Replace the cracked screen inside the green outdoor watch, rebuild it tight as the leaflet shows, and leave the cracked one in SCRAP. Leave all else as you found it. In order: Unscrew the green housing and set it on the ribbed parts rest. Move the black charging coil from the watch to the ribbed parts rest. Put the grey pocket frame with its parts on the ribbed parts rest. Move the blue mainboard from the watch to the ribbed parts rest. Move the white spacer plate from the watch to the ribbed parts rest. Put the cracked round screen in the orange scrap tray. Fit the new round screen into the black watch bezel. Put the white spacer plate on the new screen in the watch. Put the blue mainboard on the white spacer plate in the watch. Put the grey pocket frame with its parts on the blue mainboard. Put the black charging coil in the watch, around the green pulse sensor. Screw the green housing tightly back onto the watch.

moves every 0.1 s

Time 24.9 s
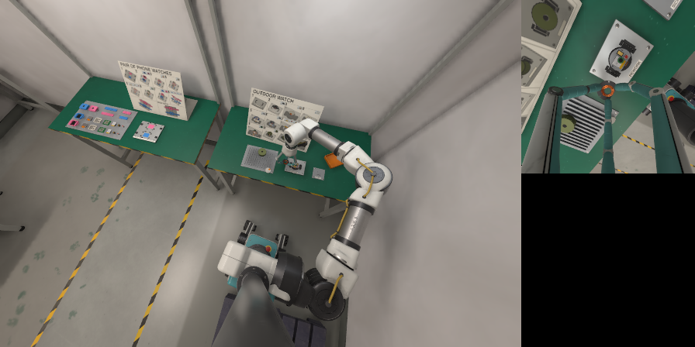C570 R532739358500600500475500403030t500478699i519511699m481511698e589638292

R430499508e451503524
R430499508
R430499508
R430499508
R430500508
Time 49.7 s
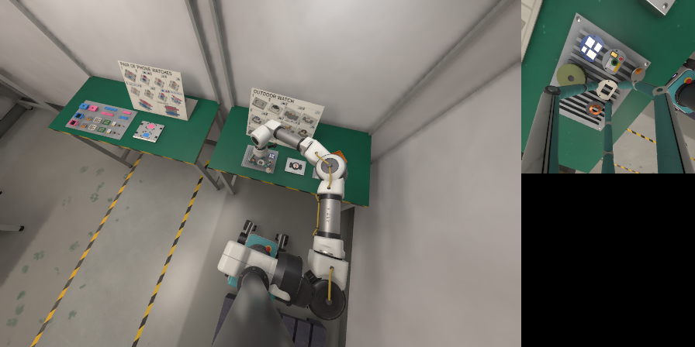C570 R498747361500600500475500403045t500471700i525515700m475515700e561646304

R507478498500495500500t500509500i492495500m507496500
R517475497500491500500t500512500i489494500m510494500
R534478494500488500500t500502499i497499499m502499499
R549484491500487500500t500506498i492496497m508496498
R560490489500486500500t500503500i497498500m502499500
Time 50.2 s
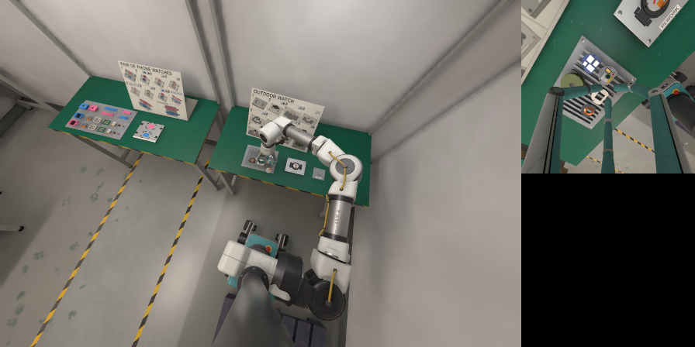C570 R510739359500600501488500401023t500482698i514509698m484509698e571640301

R564495488500486500500t500503501e552494479
R565498488500486500500t500498501i502501501e550495477
R566499488500486499500t500504499i494497498m506496498
R565500488499486499500t500501500i500499500m501499500
R563501488499486499500t500503499i496498499m503498499
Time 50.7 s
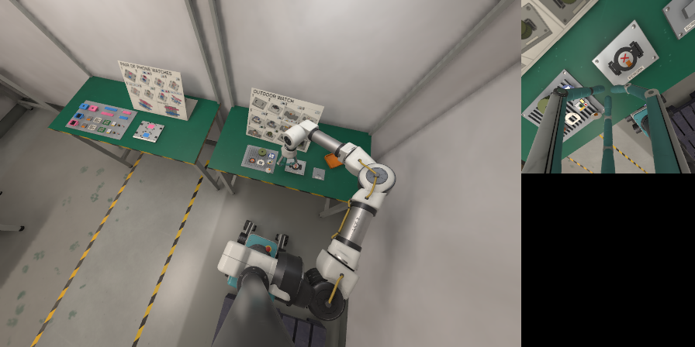C570 R537739354500600501509501400015t500485699i511506699m488507698e591638291

R554503490499486500500t500499501i503501501m498501501
R543506491500486500500
R527509494500488500500
R514509497500491499500
R504506499
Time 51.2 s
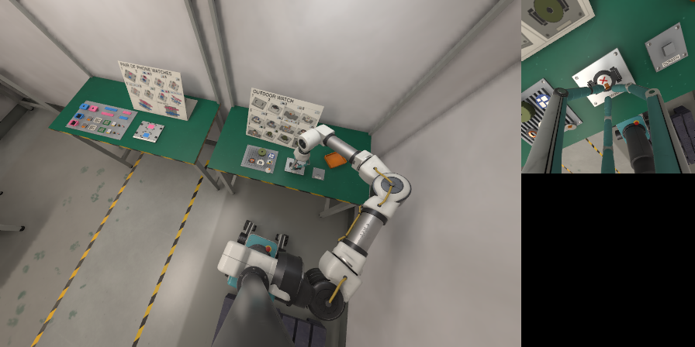C570 R551742352499600500526500403018t500485700i513507699m487508699e602640284

R500503500
hold
hold
hold
R499503499500499500500
R500508499500498500500
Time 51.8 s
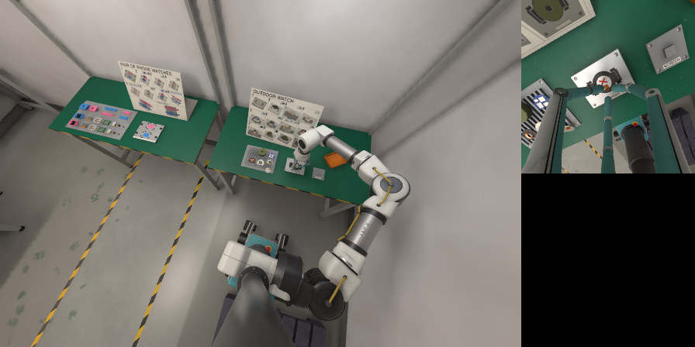C570 R551743352500600500527500404018t500485700i513507699m487508699e602641284

R500511499
R500510500
hold
hold
hold
Rt500503500i498499501m502499501
